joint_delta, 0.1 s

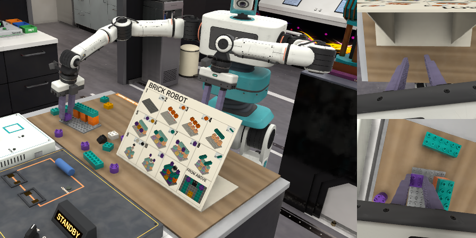R joints 90 52 -110 54 -90 76 99, 542 -544 48, -2 -20 -98, -99 11 0, 31. L joints 101 28 -92 108 -91 87 75, 451 70 187, 21 -2 -98, -9 -100 0, 41. Torso joints 396. Base. Camera 1528 542 748, -79 -43 -44, -51 86 6

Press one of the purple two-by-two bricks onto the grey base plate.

R492498500496501494499484
